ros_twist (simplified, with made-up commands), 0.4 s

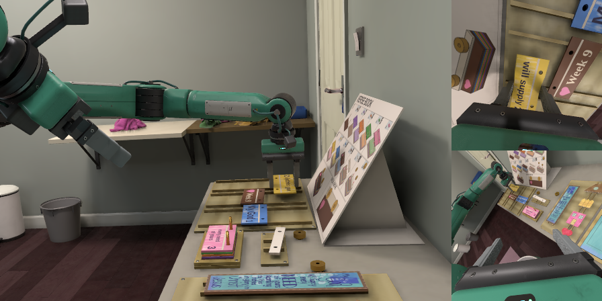R 558 -88 282, 14 78 -60, 78 -47 -42, 110. L 702 588 34, -2 12 -99, -98 -18 0, 57. Camera 870 -590 354, -26 95 -18, 96 26 -6

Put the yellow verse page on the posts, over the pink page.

right_twist: {linear: {x: -0.001, y: 0.000, z: 0.001}, angular: {x: 0.00, y: 0.00, z: 0.00}}
right_gripper: {position: 0.110}
left_twist: {linear: {x: -0.031, y: -0.121, z: 0.126}, angular: {x: -0.05, y: -0.56, z: 0.97}}
left_gripper: {position: 0.056}
